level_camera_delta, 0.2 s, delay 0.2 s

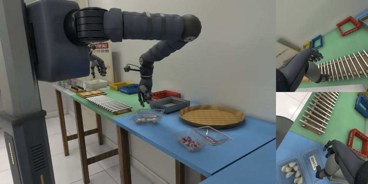R 23 299 1043, 17 88 -43, -32 47 83, 38, tips 15 10 114, 15 83 115, 7 44 74, -10 40 66, -22 39 60. L -245 167 1283, 0 100 0, -65 0 -76, 60, tips 15 -10 124, 21 -84 125, 4 -84 125, -12 -85 122, -27 -87 109. Camera 352, -1 22 98, 100 5 0

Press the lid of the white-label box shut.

R499517498500500500501t500499500i500500500m500500499r500500500l500500500 L500500500t500500500i500500500m500500500r500500500
